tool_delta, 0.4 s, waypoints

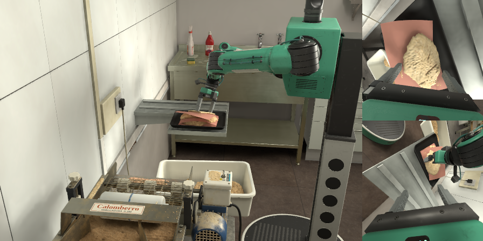R 188 628 2129, -35 71 -61, -34 -71 -62, 80. L 120 744 1901, -29 91 -30, 62 41 66, 110. Base. Camera 1680, 0 39 92, 100 1 0

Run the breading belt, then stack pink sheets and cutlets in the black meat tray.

R500500500 L499499515500500500500 B500500500
